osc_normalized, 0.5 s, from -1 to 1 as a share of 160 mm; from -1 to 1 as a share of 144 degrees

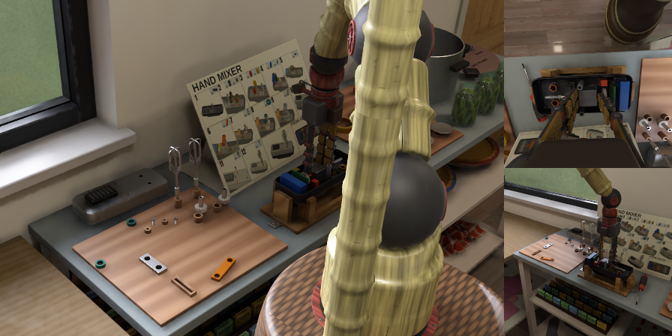R 498 -510 126, 0 0 -100, 7 100 0, 43. Base. Camera -300 695 1038, 53 -64 -55, -75 -66 5

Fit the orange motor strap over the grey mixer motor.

[-0.022, 0.252, 0.181, 0.000, 0.000, 0.085, 0.34, 0.000, 0.000, 0.000]
